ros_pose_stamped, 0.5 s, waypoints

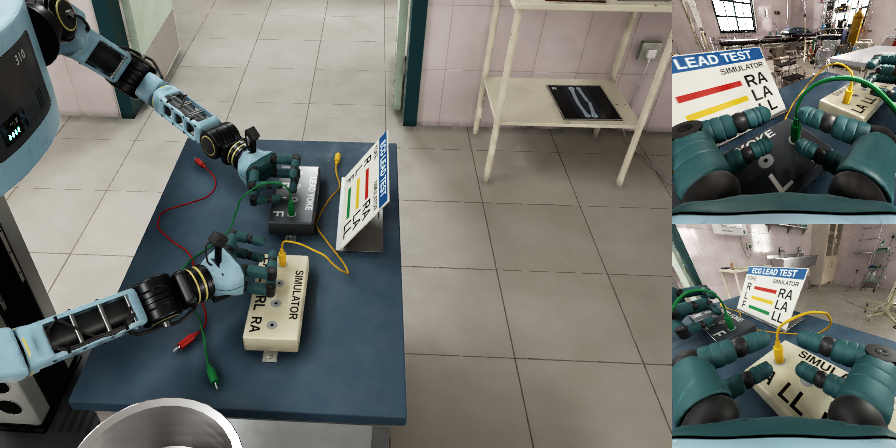R 541 -88 82, 73 67 -13, 67 -74 -4, 22, tips 19 -19 109, 19 19 109, -19 19 109, -19 -19 109. L 548 99 78, 77 -63 -11, -64 -77 -4, 23, tips 19 19 109, 19 -19 109, -19 -19 109, -19 19 109. Base. Camera 699 -860 806, -5 76 -64, 100 6 0
right_pose: {position: {x: 0.5405, y: -0.0876, z: 0.0825}, orientation: {x: -0.704, y: -0.259, z: -0.611, w: 0.252}}
right_gripper: {position: 0.0220}
right_thumb: {thumb_x: 0.0186, thumb_y: -0.0193, thumb_z: 0.1092}
right_index: {index_x: 0.0186, index_y: 0.0189, index_z: 0.1090}
right_middle: {middle_x: -0.0186, middle_y: 0.0194, middle_z: 0.1093}
right_ring: {ring_x: -0.0186, ring_y: -0.0194, ring_z: 0.1092}
left_pose: {position: {x: 0.5482, y: 0.0989, z: 0.0782}, orientation: {x: 0.695, y: -0.265, z: 0.633, w: 0.215}}
left_gripper: {position: 0.0225}
left_thumb: {thumb_x: 0.0186, thumb_y: 0.0193, thumb_z: 0.1094}
left_index: {index_x: 0.0186, index_y: -0.0194, index_z: 0.1092}
left_middle: {middle_x: -0.0186, middle_y: -0.0194, middle_z: 0.1095}
left_ring: {ring_x: -0.0186, ring_y: 0.0192, ring_z: 0.1093}
base: {forward: 0.0000, left: 0.0000, turn_left: 0.000}

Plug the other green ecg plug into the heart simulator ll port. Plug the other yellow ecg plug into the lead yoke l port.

right_pose: {position: {x: 0.5131, y: -0.1521, z: 0.0989}, orientation: {x: -0.777, y: -0.448, z: -0.377, w: 0.231}}
right_gripper: {position: 0.0222}
right_thumb: {thumb_x: 0.0186, thumb_y: -0.0190, thumb_z: 0.1089}
right_index: {index_x: 0.0186, index_y: 0.0191, index_z: 0.1089}
right_middle: {middle_x: -0.0186, middle_y: 0.0197, middle_z: 0.1094}
right_ring: {ring_x: -0.0186, ring_y: -0.0196, ring_z: 0.1093}
left_pose: {position: {x: 0.5845, y: 0.1762, z: 0.0742}, orientation: {x: 0.833, y: -0.323, z: 0.425, w: 0.142}}
left_gripper: {position: 0.0219}
left_thumb: {thumb_x: 0.0186, thumb_y: 0.0192, thumb_z: 0.1095}
left_index: {index_x: 0.0186, index_y: -0.0188, index_z: 0.1092}
left_middle: {middle_x: -0.0186, middle_y: -0.0192, middle_z: 0.1096}
left_ring: {ring_x: -0.0186, ring_y: 0.0188, ring_z: 0.1092}
